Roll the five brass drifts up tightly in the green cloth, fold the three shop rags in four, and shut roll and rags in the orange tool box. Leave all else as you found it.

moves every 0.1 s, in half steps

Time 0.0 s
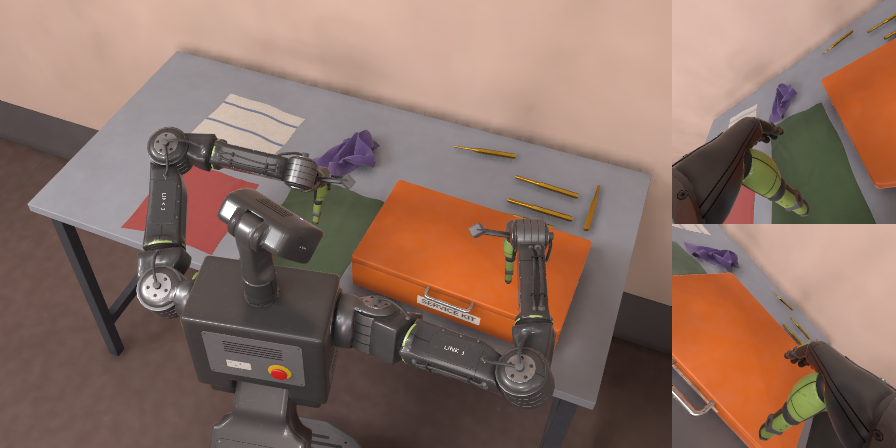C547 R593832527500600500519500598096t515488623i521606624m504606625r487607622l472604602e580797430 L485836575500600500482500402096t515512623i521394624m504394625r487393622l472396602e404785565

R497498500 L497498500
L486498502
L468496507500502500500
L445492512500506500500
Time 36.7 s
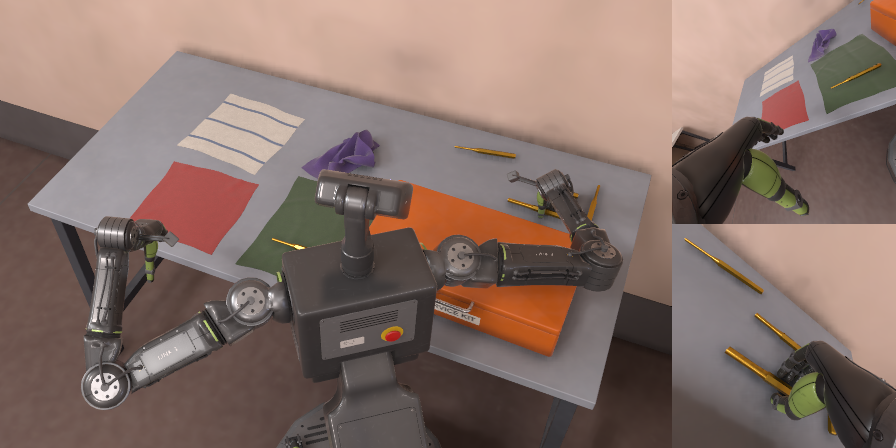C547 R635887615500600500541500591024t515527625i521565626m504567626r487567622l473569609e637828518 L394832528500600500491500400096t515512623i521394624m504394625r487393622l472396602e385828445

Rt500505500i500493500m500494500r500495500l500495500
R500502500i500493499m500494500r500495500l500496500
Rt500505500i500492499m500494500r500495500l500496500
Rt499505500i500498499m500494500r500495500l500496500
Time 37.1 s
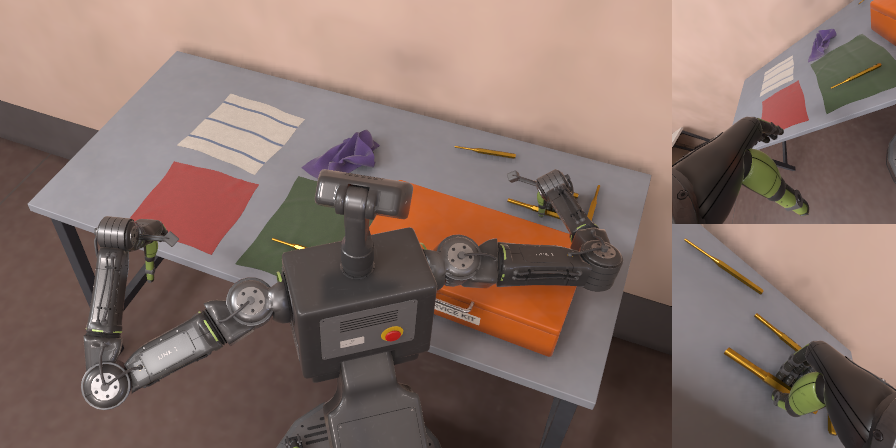C547 R635887615500600501541500591014t516531625i521559626m504560626r487561622l473563609e637828518 L394832528500600500491500400096t515512623i521394624m504394625r487393622l472396602e385828445

Rt500502499i500497499m500499499r500492500l500493500
Rt500509497i500494498m501498498l500493500
Rt501517493i499489496m501496497r501497499
Rt502523492i499487496m501495498r501496498
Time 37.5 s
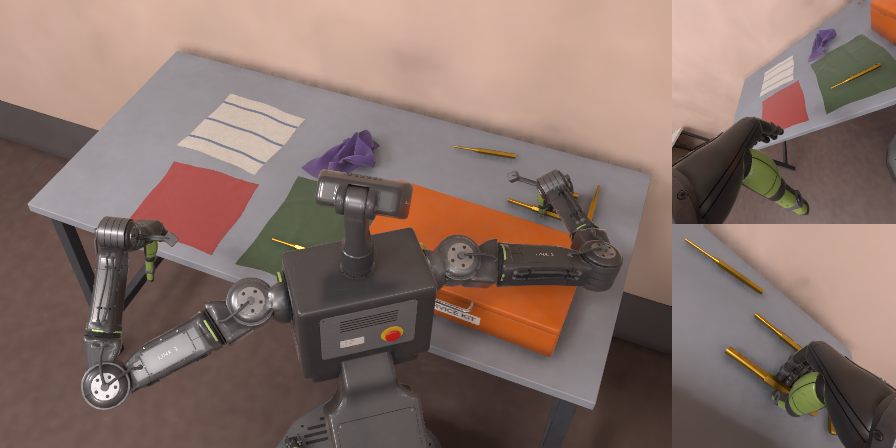C547 R635887615500600500541500591012t516531625i521558626m504559625r487556622l472556609e637828518 L394832528500600500491500400096t515512623i521394624m504394625r487393622l472396602e385828445

hold
Rm500495498r500497499
Ri500487495
hold
hold
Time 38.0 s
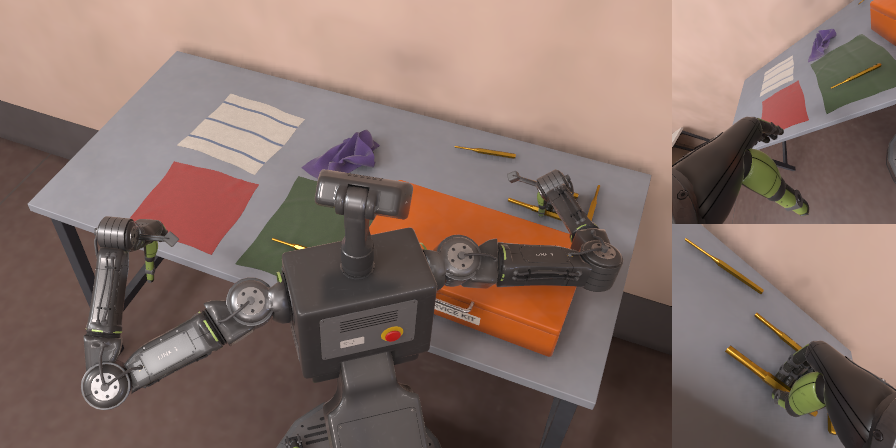C547 R635887615500600500541500591011t516532624i522558626m504558625r487556622l472555609e637828518 L394832528500600500491500400096t515512623i521394624m504394625r487393622l472396602e385828445

R499496502
R499490502
R499482502
R499472502
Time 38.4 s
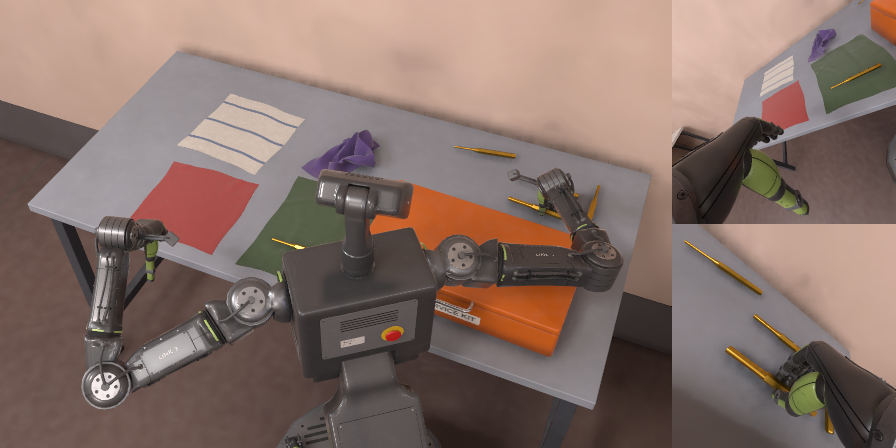C547 R635885615500600500541500591011t516533624i522558626m504558625r487556622l472555609e637828518 L394832528500600500491500400096t515512623i521394624m504394625r487393622l472396602e385828445

R499462502
R497452500
R497448500
R494446501
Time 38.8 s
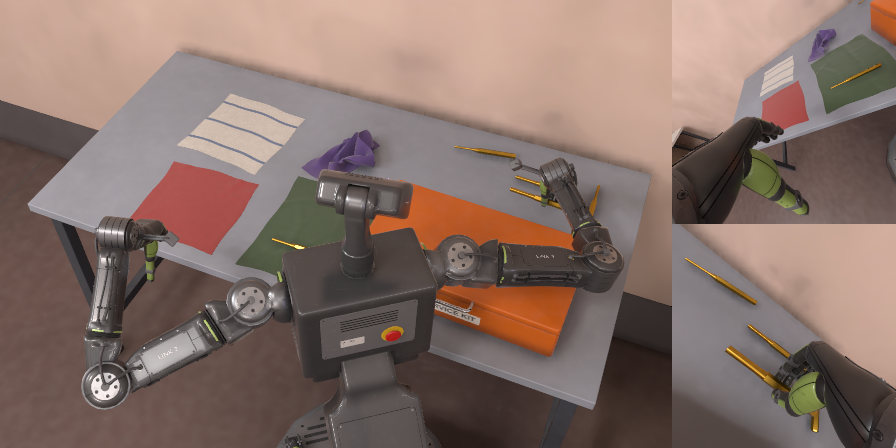C547 R635875615500600500541500591011t516533624i522558626m504558625r487556622l472555609e637827517 L394832528500600500491500400096t515512623i521394624m504394625r487393622l472396602e385828445

R491436499m500496498r501496498e499504504
R485422497
R470416494497500500500
R454418492494498501500
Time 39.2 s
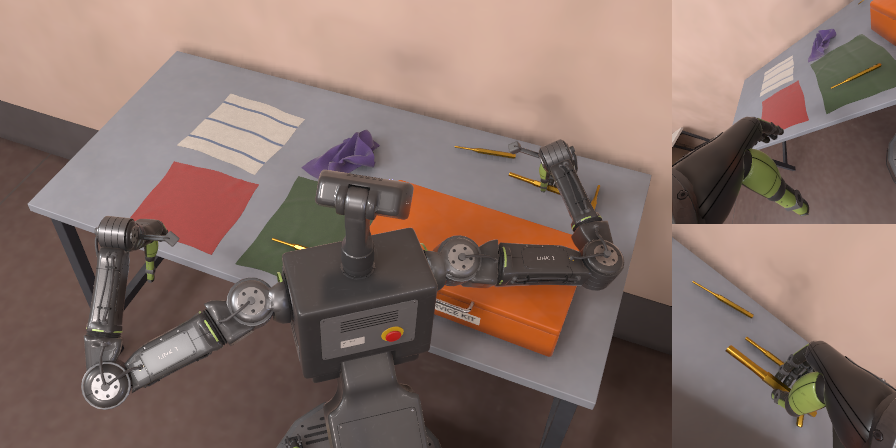C547 R631859613499600499541501591011t516532624i522558626m504558625r488556621l472555609e637827519 L394832528500600500491500400096t515512623i521394624m504394625r487393622l472396602e385828445

R437428492493498503500m500496499r500498499
R425442491493498503500
R421460494494498501500
R423478492494498501500
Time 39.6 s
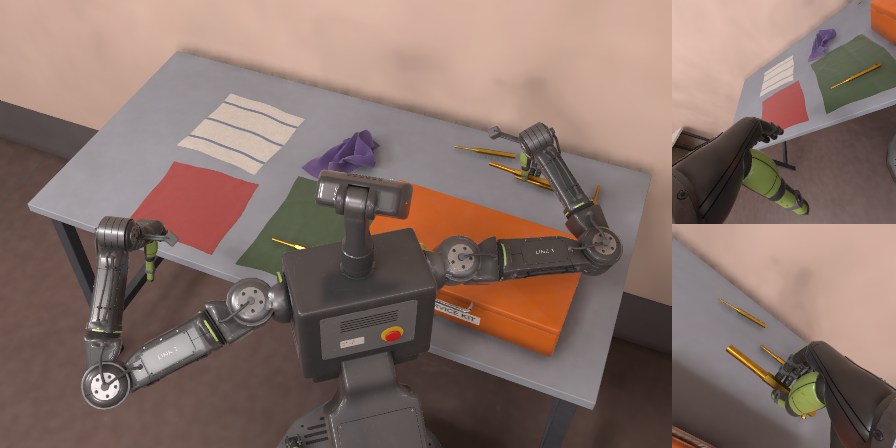C547 R617849612498600496540504592011t516533624i522558626m504558625r488556621l472555609e637823525 L394832528500600500491500400096t515512623i521394624m504394625r487393622l472396602e385828445

R420488492496500502500
R417492493496500502500
R416492495
R413492495496500502500
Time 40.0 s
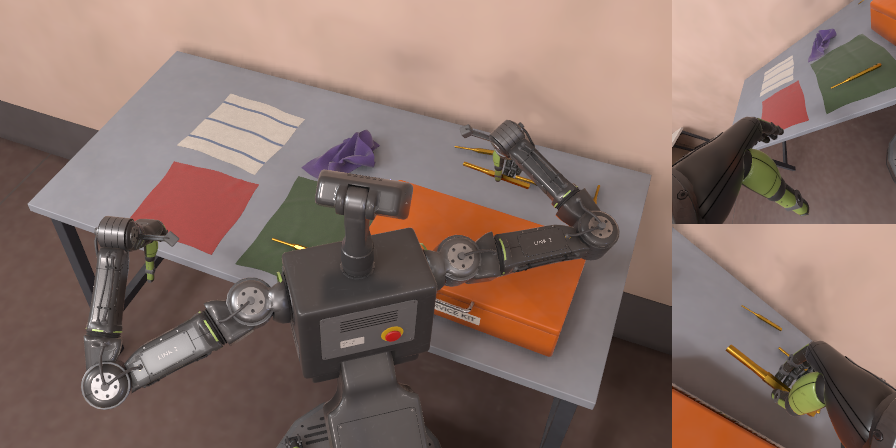C547 R598847610497600493540507592011t516533624i522558626m504558625r488556621l472555609e636818532 L394832528500600500491500400096t515512623i521394624m504394625r487393622l472396602e385828445

R410494493
R407494493496500502500
R407494493e473458559
R407494493497500500500e468452563
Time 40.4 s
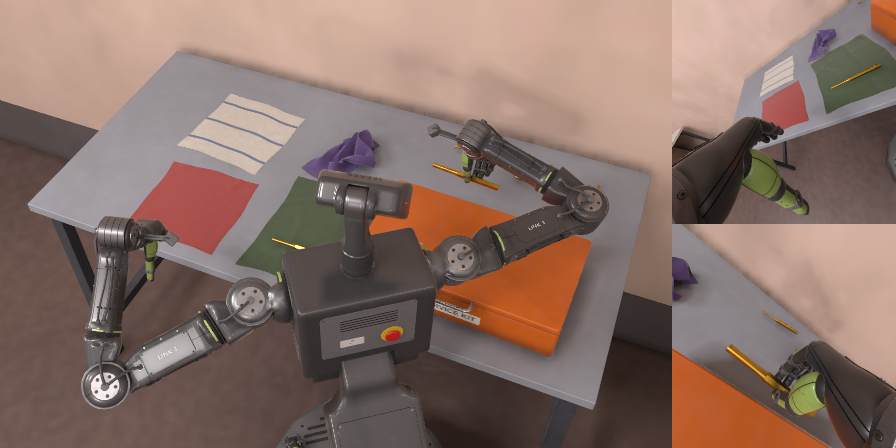C547 R578846608496600491540510591011t516533624i522558626m504558625r488556621l472555609e631811544 L394832528500600500491500400096t515512623i521394624m504394625r487393622l472396602e385828445

R408494492497500500500e463452562
R406498490496500502500e457456565
R408496492e451456563
R406498490496498502500
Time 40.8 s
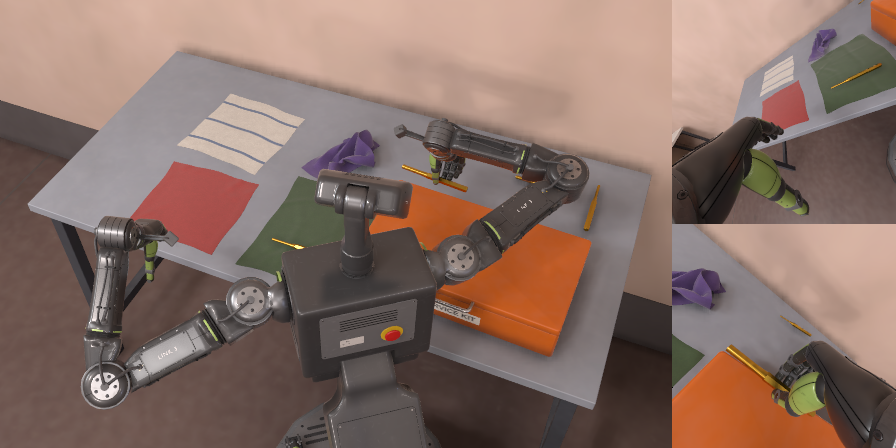C547 R560846606496599489540511591011t516533624i522558626m504558625r488556621l472555609e622801558 L394832528500600500491500400096t515512623i521394624m504394625r487393622l472396602e385828445

R409498490
R410496488498500503500
R410498486495500504500
R408500484495498504500e421466550
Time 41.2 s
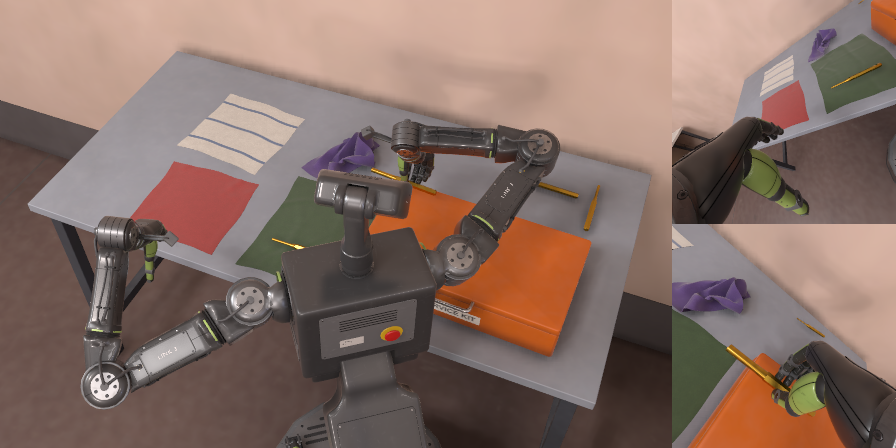C547 R540846603494599487539515591011t516533624i522558626m504558626r488556621l472555609e608794571 L394832528500600500491500400096t515512623i521394624m504394625r487393622l472396602e385828445

R405502482495498504500
R402502483495498504500
R399504480493498503500t500521492
R400506479494498501500
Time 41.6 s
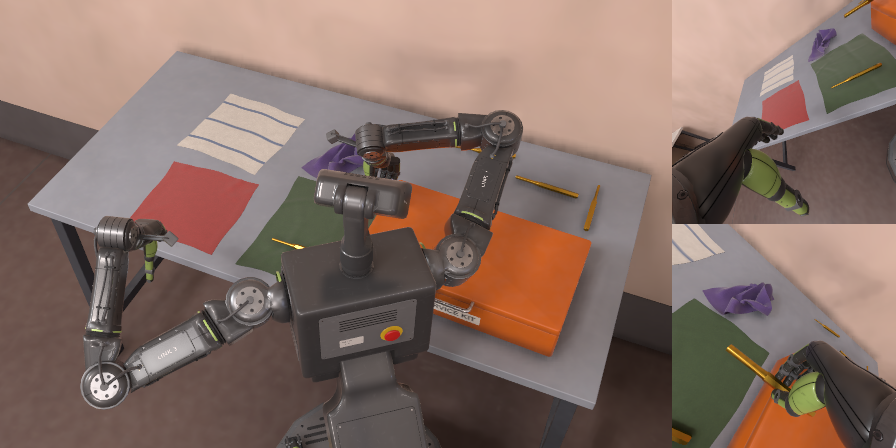C547 R516847599493598482538520591011t516533624i522558626m504558626r488556621l472555609e588789581 L394832528500600500491500400096t515512623i521394624m504394625r487393622l472396602e385828445

R403508478495496504500e406488526
R407508479495496504500e410492520
R415510479495498504500e415498516
R422512479495498504500e421504511
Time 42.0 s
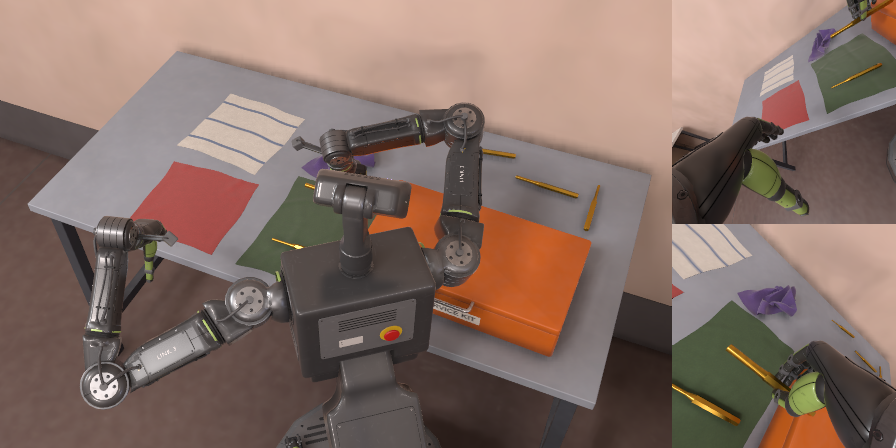C547 R495850594492597478535524591010t516533624i522559626m504558626r487556621l472555609e568787586 L394832528500600500491500400096t515512623i521394624m504394625r487393622l472396602e385828445

R431514480495498504500
R439516479495498504500
R452520481495498504500
R463530484493498503500
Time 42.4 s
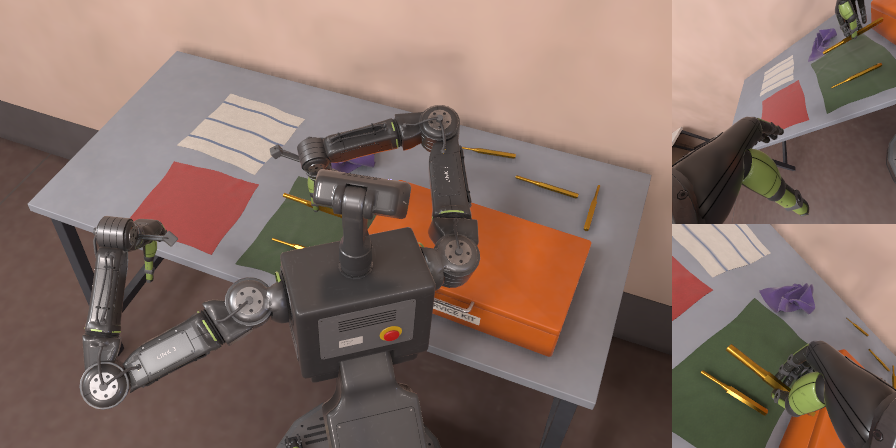C547 R482854590491596474533528590010t516533624i522559626m504558626r487556621l472555609e555790587 L394832528500600500491500400096t515512623i521394624m504394625r487393622l472396602e385828445

R469550485493500503500i498486494r500499500
R473570486495500504500
R481576489495500504500e473540508
R489570492495500504500r501497499
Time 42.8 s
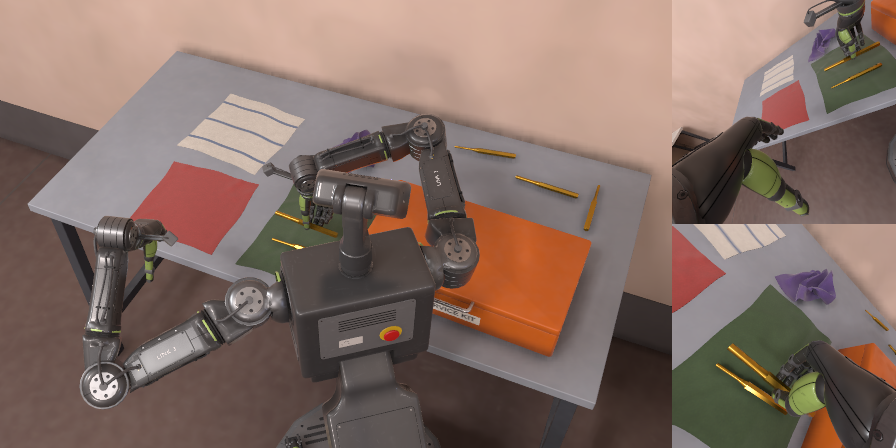C547 R477870587489595469533533589010t516533624i520559626m504558626r487556622l472555609e548798589 L394832528500600500491500400096t515512623i521394624m504394625r487393622l472396602e385828445

R492556494
R496538495499500502500
R500518497
hold
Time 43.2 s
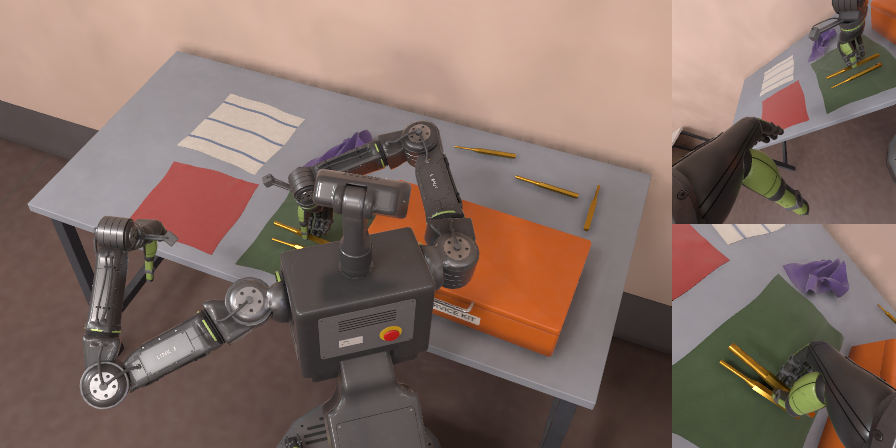C547 R476877587488594468533534588010t516533624i520559626m504558626r488555621l472555609e546804590 L394832528500600500491500400096t515512623i521394624m504394625r487393622l472396602e385828445

R503496500
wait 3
R504496498
R505496496
hold
